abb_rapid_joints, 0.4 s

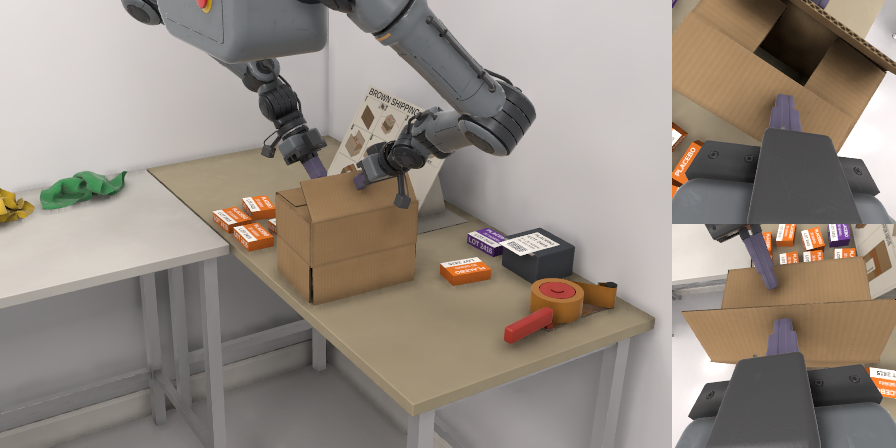R joints 44 19 -93 87 -24 -4 38, 336 150 249, -5 79 -61, 100 7 0, 0. L joints -5 64 -40 104 -33 0 23, 312 259 211, 21 -59 -78, -94 -34 0, 0. Torso joints 776. Base. Camera -678 -1369 972, 48 77 -41, 85 -53 1
T_ROB_R: MoveAbsJ [44.3,19.2,-93.3,86.5,-24.4,-3.7,38.1], vmax, fine, tool0;
T_ROB_R: g_MoveTo 0.0;
T_ROB_L: MoveAbsJ [-5.5,63.6,-39.7,103.6,-32.5,0.1,23.3], vmax, fine, tool0;
T_ROB_L: g_MoveTo 0.0;
Set_torso [776.3];
Set_base [0.0,0.0,0.0];

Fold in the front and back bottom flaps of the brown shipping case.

T_ROB_R: MoveAbsJ [43.2,15.8,-95.4,80.1,-22.2,-1.4,36.8], vmax, fine, tool0;
T_ROB_L: MoveAbsJ [-5.4,62.9,-40.0,102.9,-32.2,-0.3,22.7], vmax, fine, tool0;
Set_torso [774.9];
Set_base [-0.1,0.2,0.0];
